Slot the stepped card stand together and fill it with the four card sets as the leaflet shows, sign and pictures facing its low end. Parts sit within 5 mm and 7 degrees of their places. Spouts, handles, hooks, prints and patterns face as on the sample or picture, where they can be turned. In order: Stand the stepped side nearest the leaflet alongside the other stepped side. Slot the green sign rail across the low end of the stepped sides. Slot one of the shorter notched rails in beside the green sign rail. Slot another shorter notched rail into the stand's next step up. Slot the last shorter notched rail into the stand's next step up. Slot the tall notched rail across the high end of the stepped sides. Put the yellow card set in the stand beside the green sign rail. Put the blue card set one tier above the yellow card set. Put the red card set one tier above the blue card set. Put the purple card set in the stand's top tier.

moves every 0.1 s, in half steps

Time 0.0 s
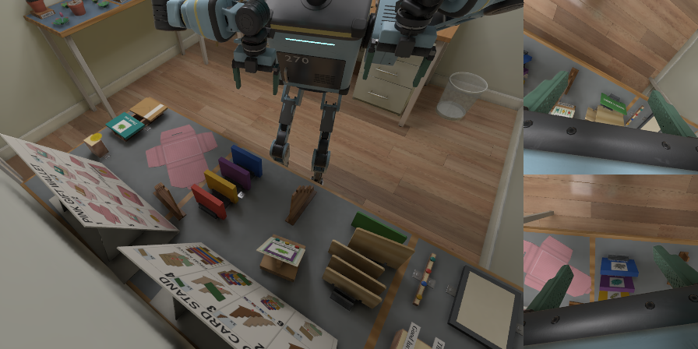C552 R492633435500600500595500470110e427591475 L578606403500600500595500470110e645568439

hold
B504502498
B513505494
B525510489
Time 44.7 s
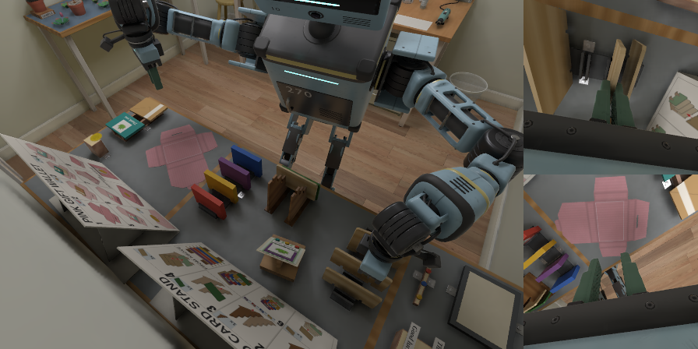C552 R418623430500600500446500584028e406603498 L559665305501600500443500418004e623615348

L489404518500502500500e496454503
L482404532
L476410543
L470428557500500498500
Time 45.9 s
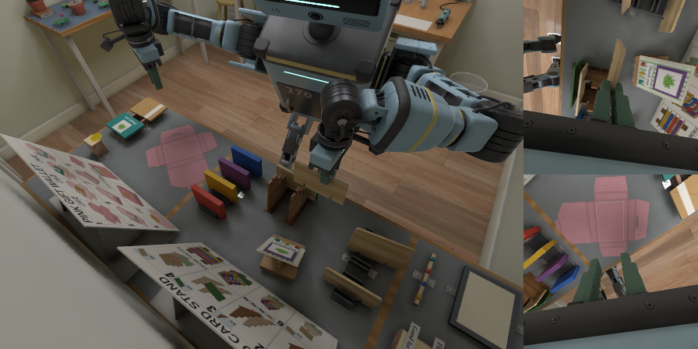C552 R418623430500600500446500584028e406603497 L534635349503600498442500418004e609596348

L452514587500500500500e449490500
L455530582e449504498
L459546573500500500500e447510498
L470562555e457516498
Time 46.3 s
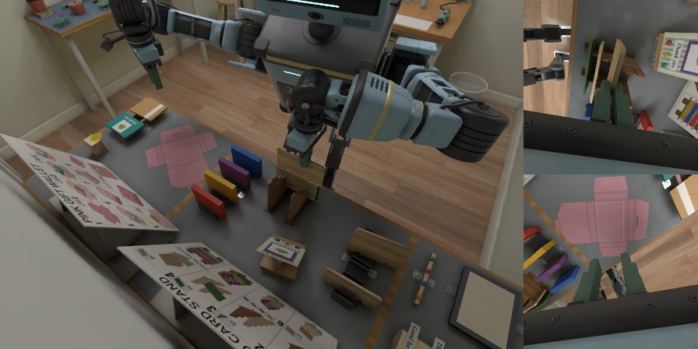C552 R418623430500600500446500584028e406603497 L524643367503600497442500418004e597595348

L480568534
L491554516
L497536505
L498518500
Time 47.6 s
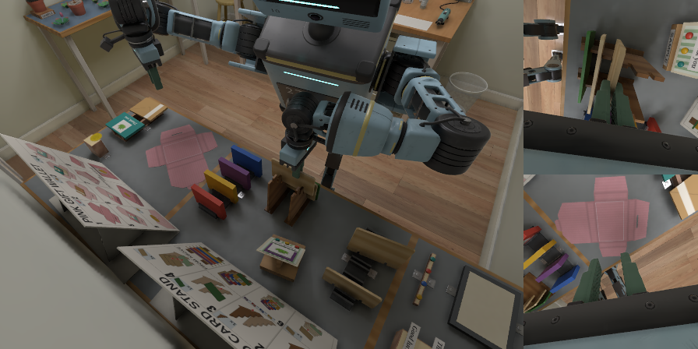C552 R418623430500600500446500584028e406603497 L521657368503600498442500418004e593603346

L500512500
L500512500
L500512500
L500514500
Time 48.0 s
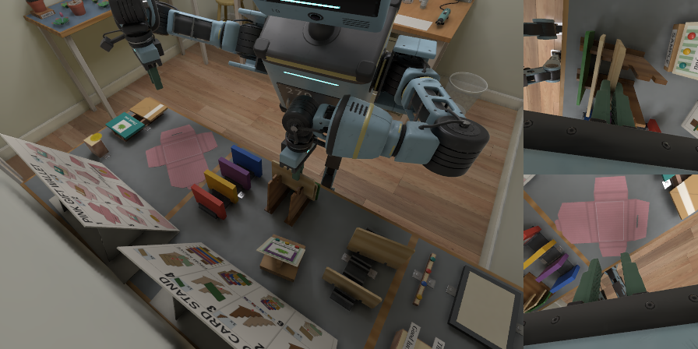C552 R418623430500600500446500584028e406603497 L521659368502600498442500418004e593604346

L500516500
L500516502
L500516500
L500514500
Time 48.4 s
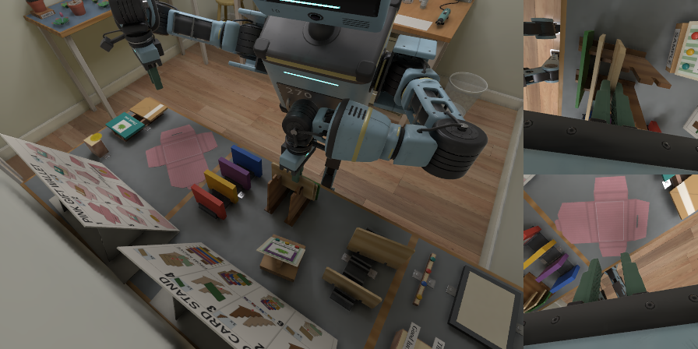C552 R418623430500600500446500584028e406603497 L521662368502600498442500418004e593606346

L500510500
hold
hold
hold
L500508500
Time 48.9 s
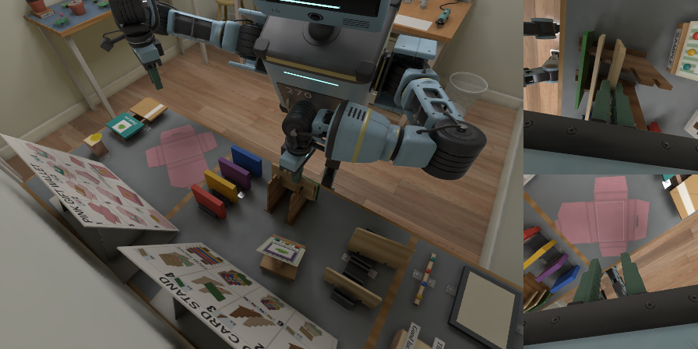C552 R418623430500600500446500584028e406603497 L521662368502600498442500418004e593606346

L500512500
L500512500
L502510500500500500500
L502512498502500502500
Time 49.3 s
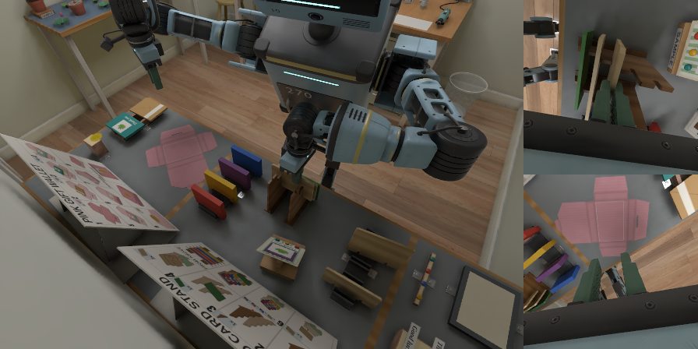C552 R418623430500600500446500584028e406603497 L521663368501600499442500418004e593607345

L502514498
L502514500500500500500
L502516500500500500500
L502518500502500502500
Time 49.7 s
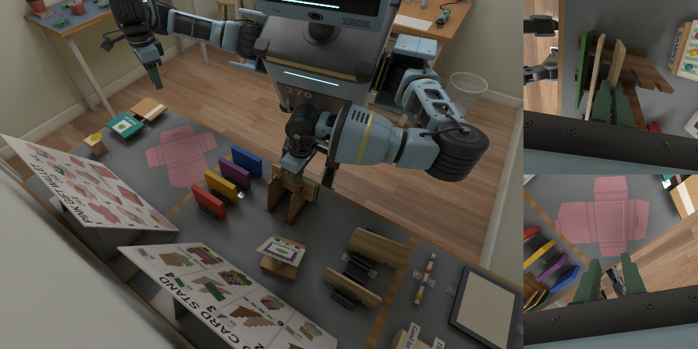C552 R418623430500600500446500584028e406603497 L521664368500600499442499418004e595608345

hold
L502520500
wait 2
L502510500e506500499
Re500498502 L500500500500500500518e502492502
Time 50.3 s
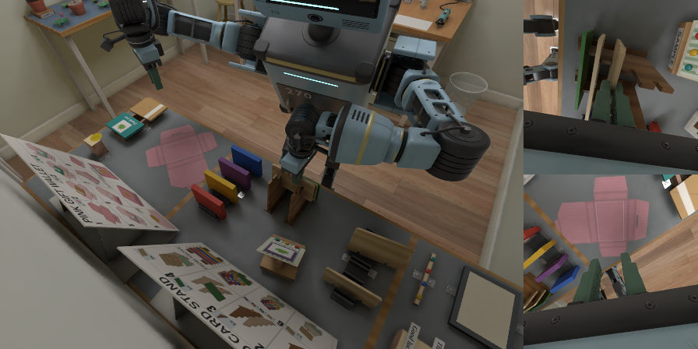C552 R418624430500600500446500584028e406604497 L521664368500600500442500418004e595607345

hold
L500500500
hold
L500496500
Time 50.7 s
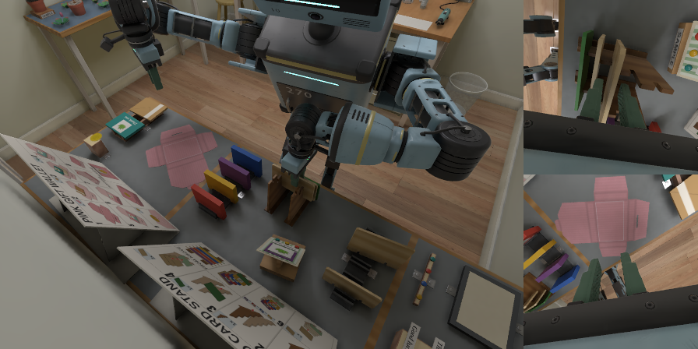C552 R418623430500600500446500584028e406603497 L521664368500600499442499418022e595607345

L500486500
L500470500
L503452493
L507442484
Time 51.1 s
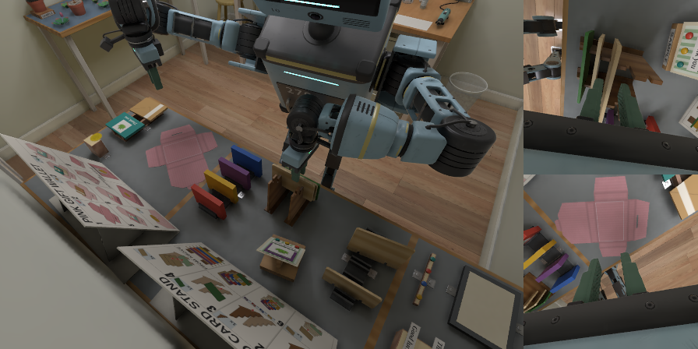C552 R418623430500600500446500584028e406603497 L522655367499600499442499418022e596604346

L519456460
L530476433
L539498417500498500500e555504499
L541516410e553512500
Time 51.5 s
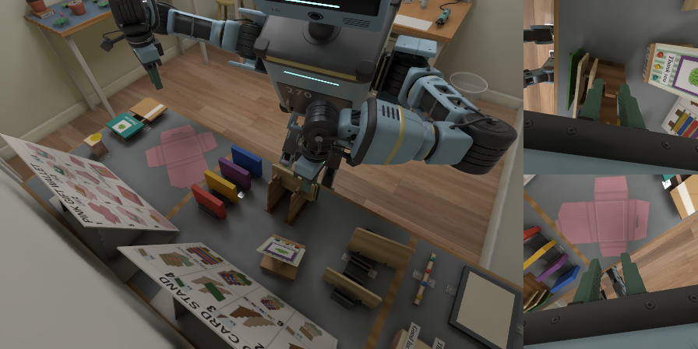C552 R418623430500600500446500584028e406603498 L529652352500600499443499418022e604603346

L541524410500498500500e545522499
L540528413e541522500
L540528411e533520504
L541528408500498500500e531520502
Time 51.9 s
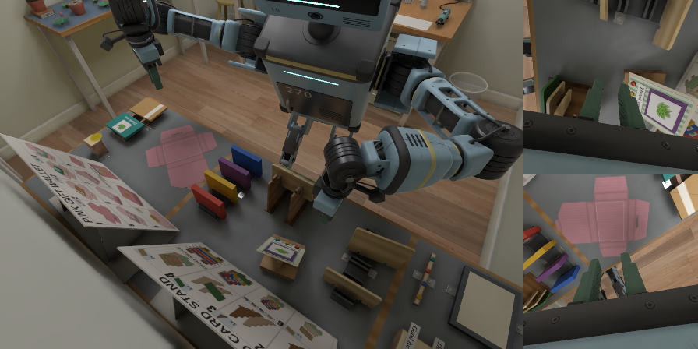C552 R418623430500600500446500584028e406603498 L539658332500600500444500417022e613607346

L541528410e523518502
L540526411e515514501
L540526413e508512500
L540528411498498500500
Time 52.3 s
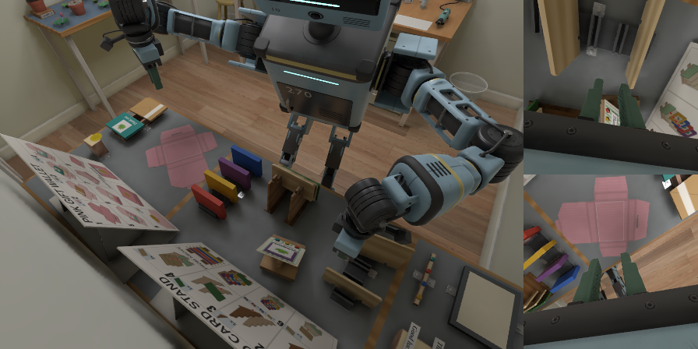C552 R418623430500600500446500584028e406603498 L548664312500600500444500417022e617611346

L537526417
L532522426
L522516447500498500500
L514510467
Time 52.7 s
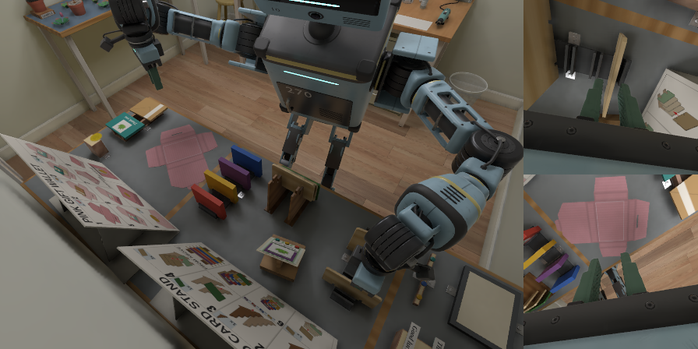C552 R418623430500600500446500584028e406603498 L555669298500600501445501416022e615614346

L507504484
L501500496
hold
hold
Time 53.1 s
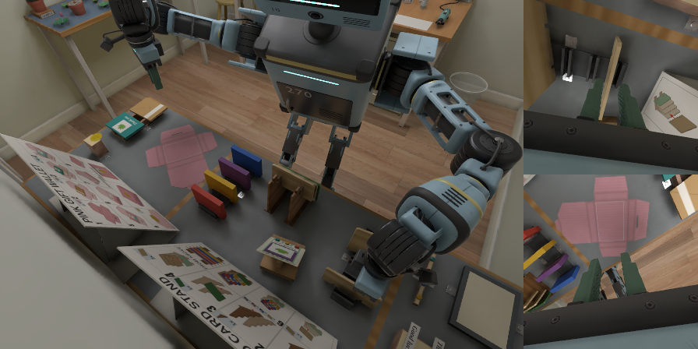C552 R418623430500600500446500584028e406603498 L555669297500600500446500416022e615614346

L500510500
L500520500
L500534500500500498500
L500542500
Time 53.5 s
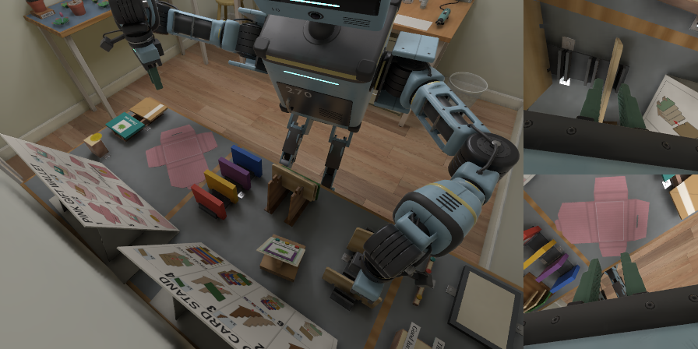C552 R418623430500600500446500584028e406603498 L555674297501600500445501416022e614616346

L498538500e498508500
L498526500e500506500
L500510500e500504500
hold
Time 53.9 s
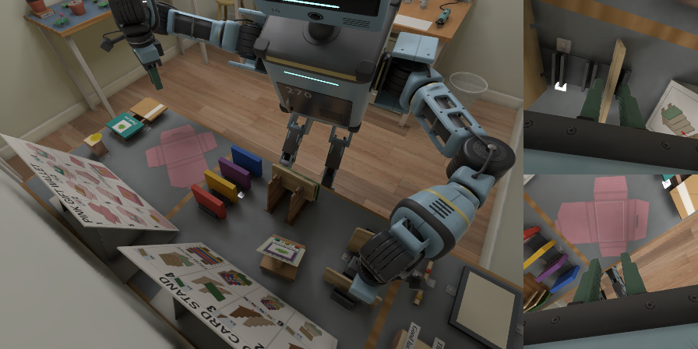C552 R418623430500600500446500584028e406603497 L555679297501600500445501416022e614618345

L500498500
L500502502500500500478
L500500500
hold
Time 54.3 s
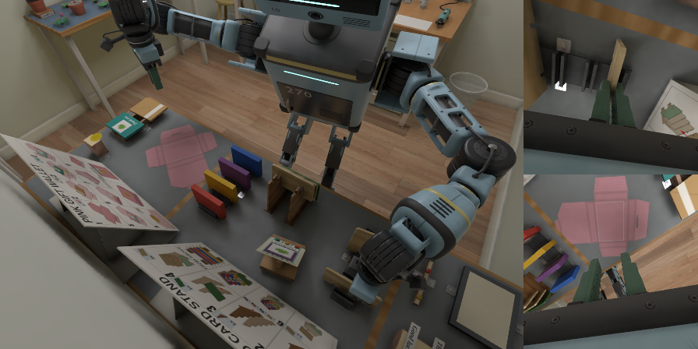C552 R418623430500600500446500584028e406603498 L555679297501600500445501416004e614618346

hold
hold
hold
L500486500
L500468500
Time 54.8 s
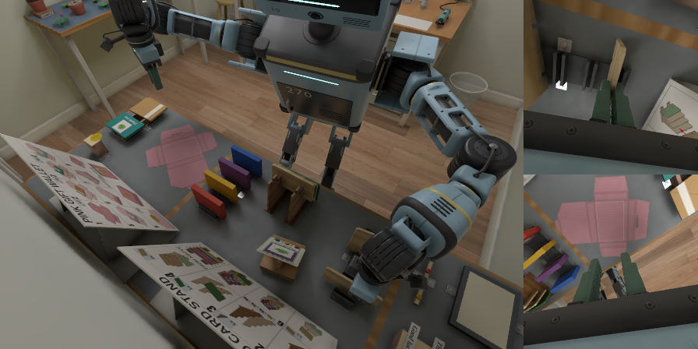C552 R418623430500600500446500584028e406603498 L555677297501600500445500416004e614618346

L500442500
L499422504
L498406511e503458504
L497402517e503448506
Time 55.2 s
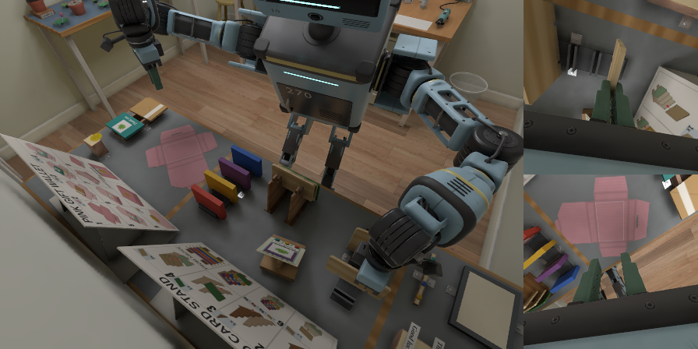C552 R418624430500600500446500584028e406603497 L555659298501600500446500416004e615611346

L494400530500502498500e502450508
L490404543
L487424560
L482436575
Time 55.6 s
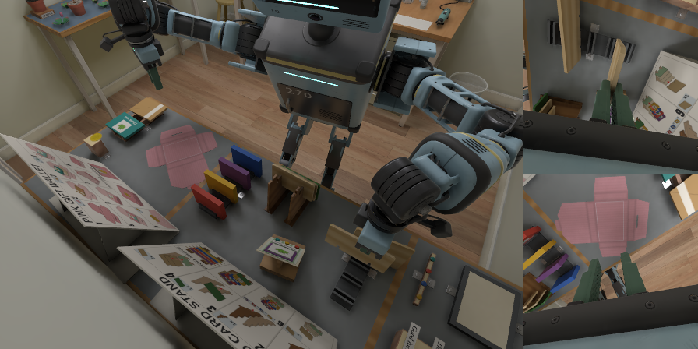C552 R418623430500600500446500584028e406603497 L552640309501600499445500417004e616601348

L479460590
L477478598500502498500
L473492599e503486504
L469500600e494482503
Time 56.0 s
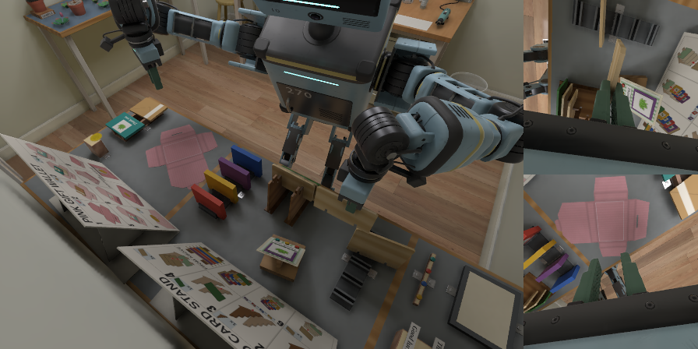C552 R418623430500600500446500584028e406603497 L546635330502600498444499417004e618598349

L462502597502502500500e482488500
L455502594502502498500e467490496
L444500588500502498500e448486496
L437502582e436482498
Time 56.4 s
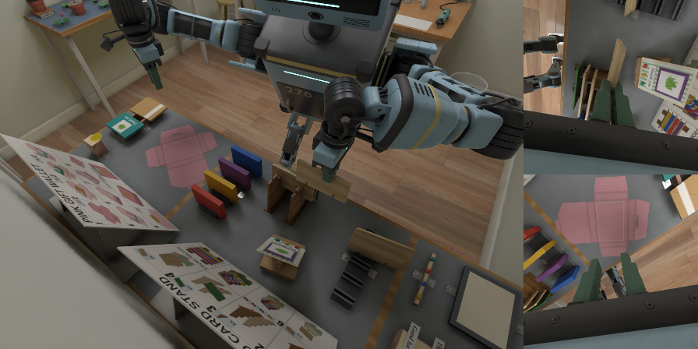C552 R418623430500600500446500584028e406603498 L535635351503600498443500418004e611595349

L429508573500502500500e425484501
L425514564
L436534547
L454550534500500500500
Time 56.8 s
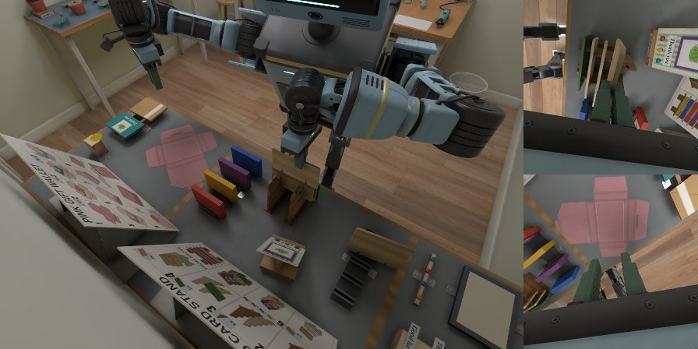C552 R418623430500600500446500584028e406603498 L520641363503600498442500418004e595593349

L477548517
L493536505
L500518500
hold
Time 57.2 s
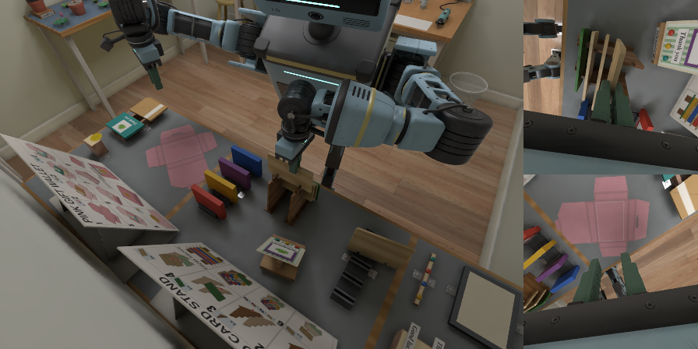C552 R418623430500600500446500584028e406603497 L518647365503600497442500418004e591597348

L500500500
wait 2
L499504496
L496510493
L496512493
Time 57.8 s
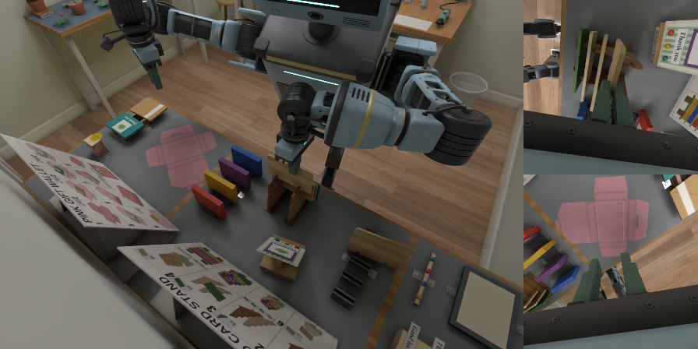C552 R418623430500600500446500584028e406603498 L518648364503600498442500418004e591598348

L497512496
L498512498
L500512500
L500512500e502500500
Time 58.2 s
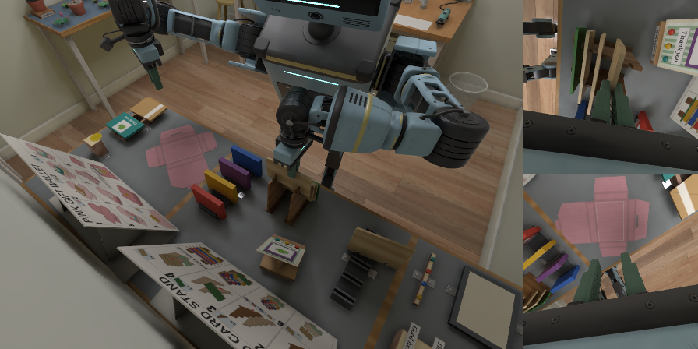C552 R418623430500600500446500584028e406603498 L517650363503600498442500418004e591599347

L502514500
L500514500
L500516500
L500516500
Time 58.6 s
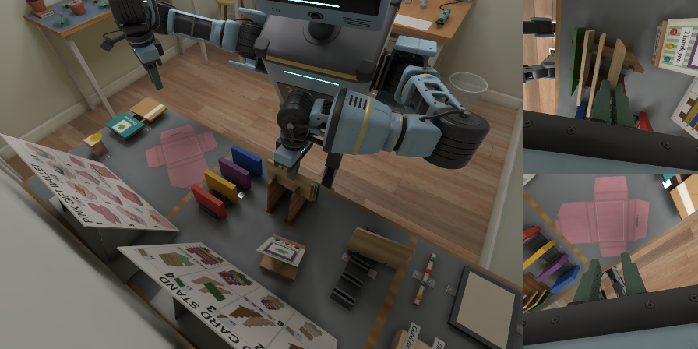C552 R418623430500600500446500584028e406603498 L517653363502600498442499418004e591600347

L500516500
L502518500
L500516500
L500512500
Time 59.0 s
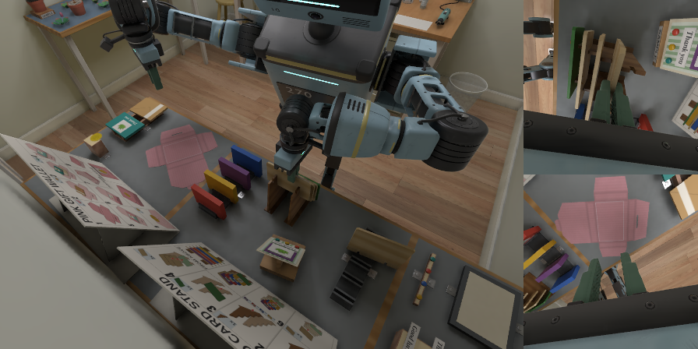C552 R418623430500600500446500584028e406603498 L517655363502600498442499418004e591601347

hold
hold
hold
L500508500
L500512500
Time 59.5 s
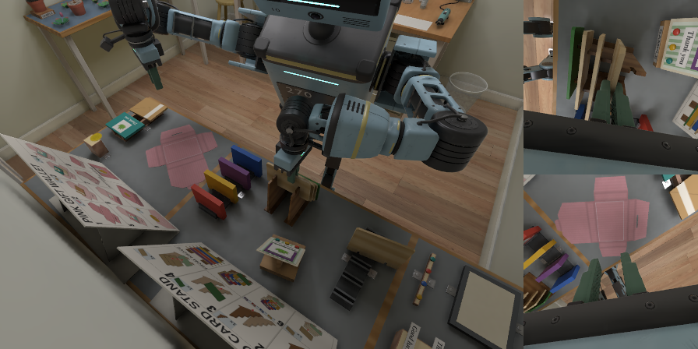C552 R418623430500600500446500584028e406603498 L517656363502600498442499418004e591601347

L500514500502500500500
L502514500502500502500
L502514500
L502516500502500500500
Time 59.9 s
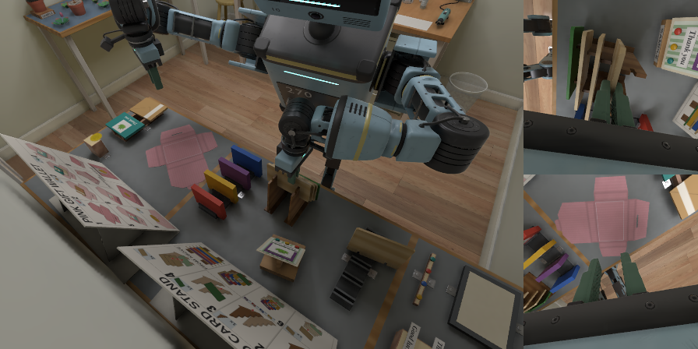C552 R418623430500600500446500584028e406603498 L518656363501600499442499418004e592602346

L502516500502500502500
L502518500
L502520500502500500500
L502520498502500502500
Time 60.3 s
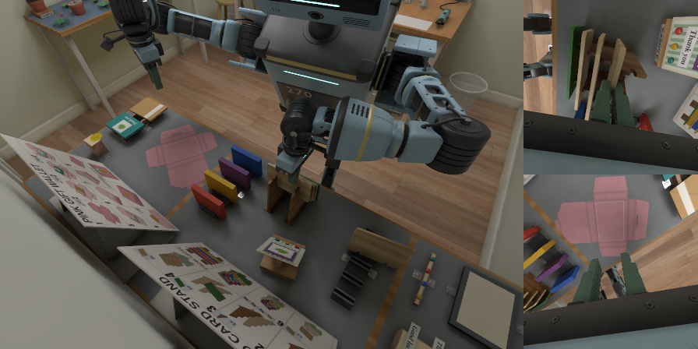C552 R418623430500600500446500584028e406603498 L518657363499600499442499418004e593603346

hold
hold
L502510500
L500502502500500500518
L500500502
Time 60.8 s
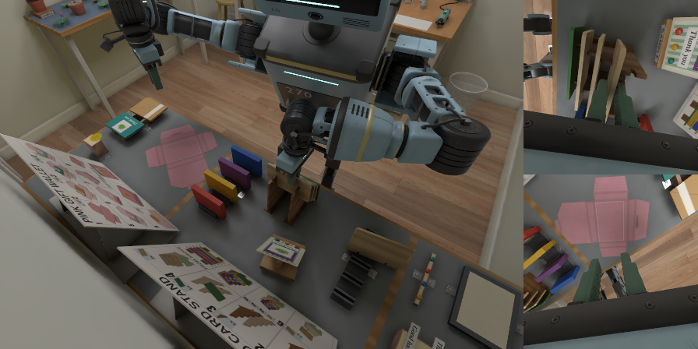C552 R418623430500600500446500584028e406603498 L518657363500600499442499418018e593603346

hold
hold
L500498500
L500486500
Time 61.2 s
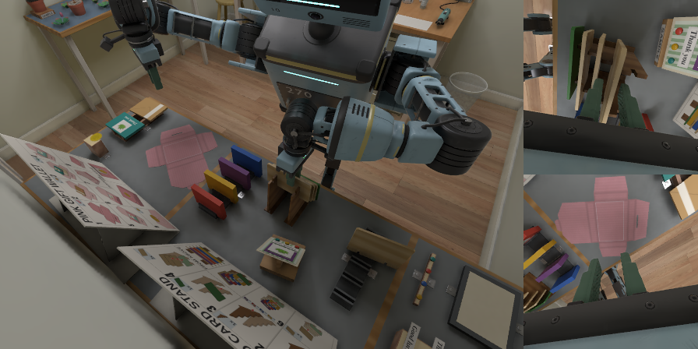C552 R418623430500600500446500584028e406603498 L518656363499600500442499418022e593603346

L502472500
L507462495e509476504
L518462486e517474505
L541474470500496500500
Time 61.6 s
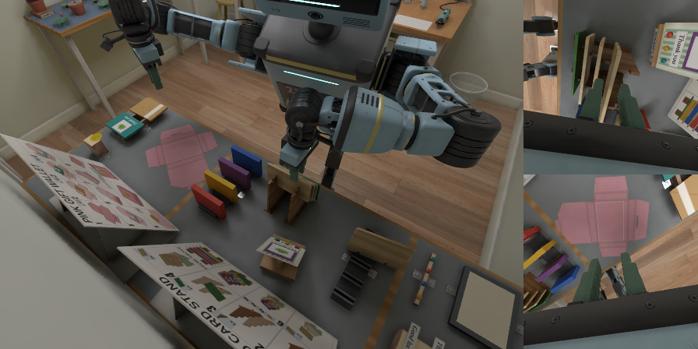C552 R418623430500600500446500584028e406603498 L521648361499600499443499418022e596599347

L564492453500494500500
L578506442500494500500
L584514439500494500500
L584518439502494500500e585518510
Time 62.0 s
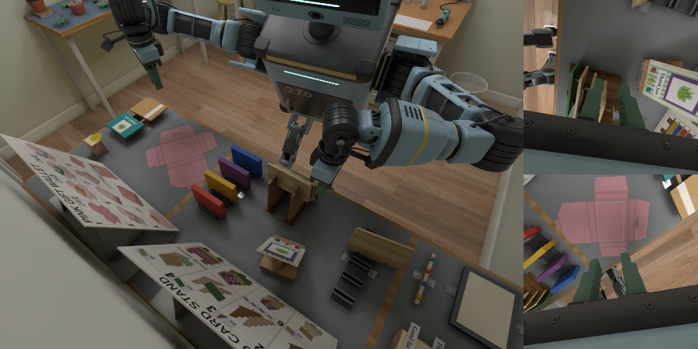C552 R418623430500600500446500584028e406603498 L539650348499600500447499415022e613602347

L583516437502492500500e582516514
L581514437500492500500e575514518
L583516437500494498500
L584518439500494498500
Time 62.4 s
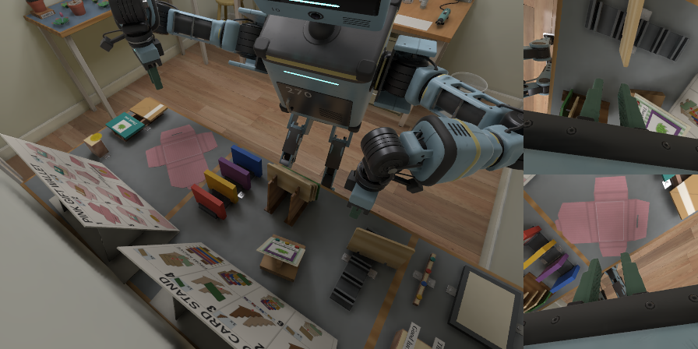C552 R418623430500600500446500584028e406603498 L557653334500600500451500413022e630605351

L582518439500492500500
L576516442498492500500
L569514448
L552510461500496500500e525506515
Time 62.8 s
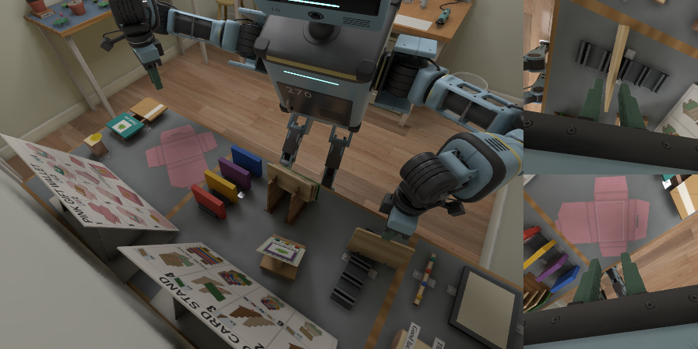C552 R418623430500600500446500584028e406603498 L574657322500600500455500411022e642610356

L532506475e514500509
L514502489e507498507
L504502497
hold
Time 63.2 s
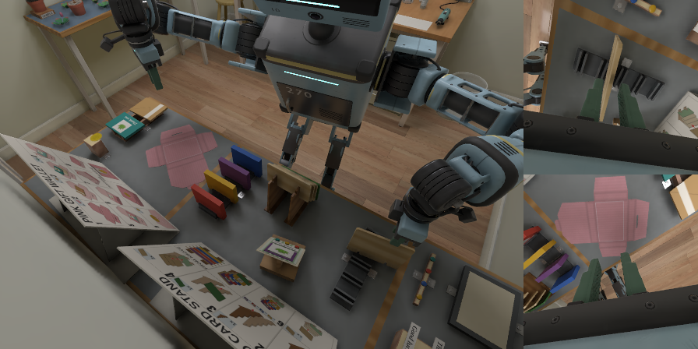C552 R418623430500600500446500584028e406603498 L577658320500600500456500410022e644610357

hold
L498508500500500498500
L498520500
L498534498
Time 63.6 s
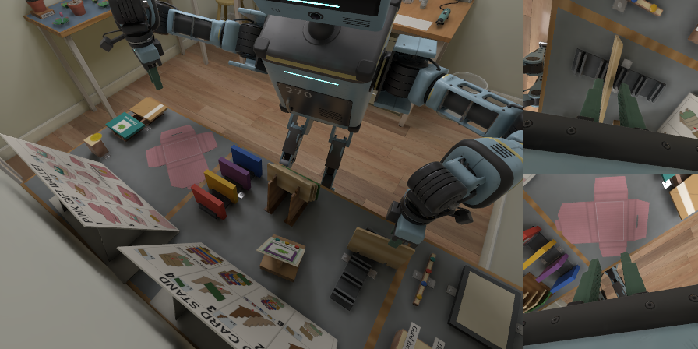C552 R418623430500600500446500584028e406603498 L577660320500600500456500410022e644611357

L500542498
L500536500
L500524500
L500512500498498500500
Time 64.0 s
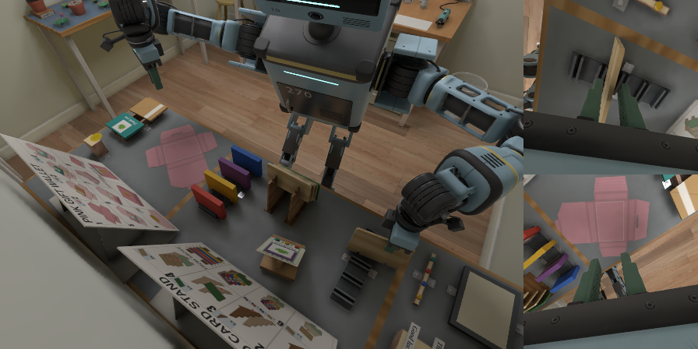C552 R418623430500600500446500584028e406603498 L577667320500600500456500410022e644613357

hold
L500500500500500500500
L500500500500500500478
hold
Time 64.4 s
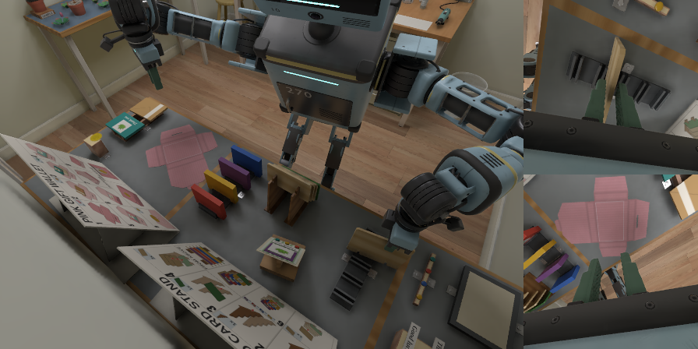C552 R418623430500600500446500584028e406603498 L577668320500600499457500410008e644613357

hold
hold
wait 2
L500486500
L498468500
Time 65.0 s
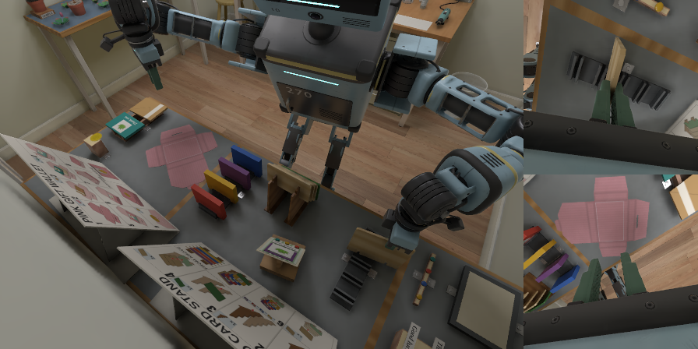C552 R418623430500600500446500584028e406603498 L577666320501600499457500410004e644613357

L496444501
L492424502e487470498
L476412505500502500500e474458491
L459410510500504498500
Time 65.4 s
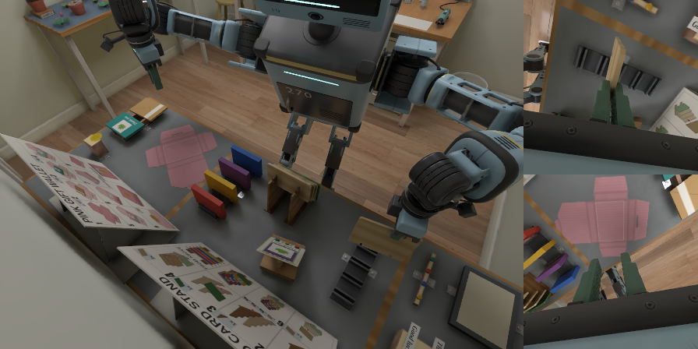C552 R418623430500600500446500584028e406603497 L574651321500600499456500410004e642607356

L440422514500504498500
L424438517500504498500
L412452521500506498500
L407462524500506500500e423468482
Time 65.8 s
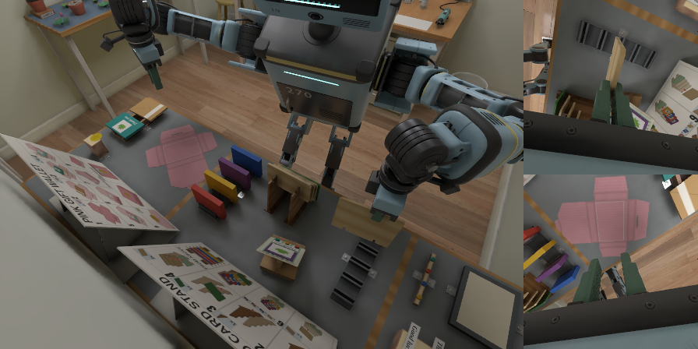C552 R418623430500600500446500584028e406603497 L558636324502600499453500412004e627600351

L409466532500506500500e422470487
L412464542500506500500e423468493
L416466551500506498500
L422466558498506498500
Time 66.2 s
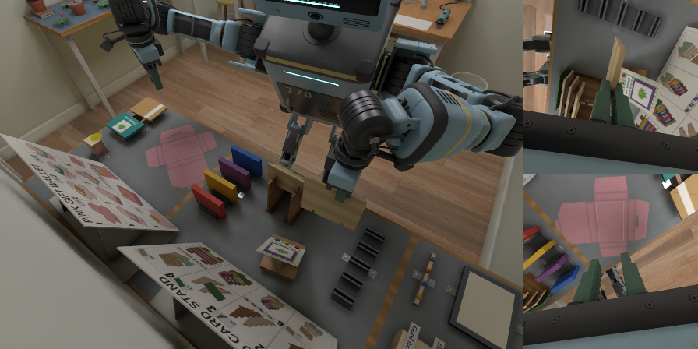C552 R418623430500600500446500584028e406603497 L538629333503600499449501414004e610593349

L429466565498508500500
L434468568500506500500e439470510
L437474572500506500500e438468514
L437486574500506500500
